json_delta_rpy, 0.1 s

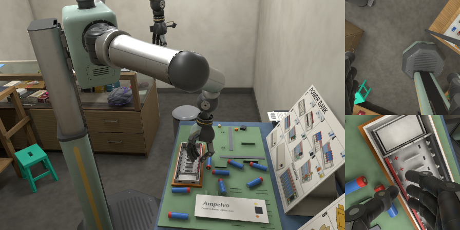R 333 -359 58, -18 -2 -98, -64 76 10, 10, tips 0 -15 145, 23 13 146, 0 13 146, -23 13 147. L 415 298 302, 0 0 -100, 0 -100 0, 126, tips 0 76 145, 23 -74 147, 0 -74 147, -23 -74 147. Base. Camera 0 -1123 735, 26 83 -50, 94 -34 -7

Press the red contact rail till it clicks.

{"right": {"position": {"x": 1.8, "y": 2.6, "z": -0.1}, "rotation": {"roll": -0.9, "pitch": -0.6, "yaw": -7.2}, "grip": 0.09}}
